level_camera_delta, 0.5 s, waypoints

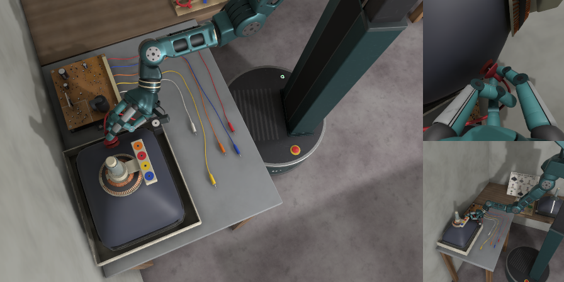R -219 918 336, -64 22 -74, -61 -72 32, 22, tips 0 30 106, 13 7 157, -12 7 156. Base. Camera 1066, 5 94 33, 100 -5 0

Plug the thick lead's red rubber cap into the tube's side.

R510517488501499499485t500500500i484491492m514491492 B500500500
